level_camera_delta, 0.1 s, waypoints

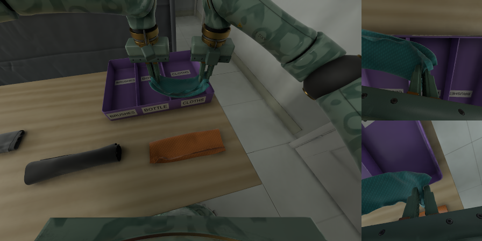R 80 278 353, -5 100 0, 100 5 0, 11. L -87 280 355, 3 100 1, -100 3 -1, 4. Base. Head 0 57. Camera 401, 0 84 54, 100 0 0

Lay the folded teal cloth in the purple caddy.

R500501501500500500495 L500500500500499501496 B501497500 E499500
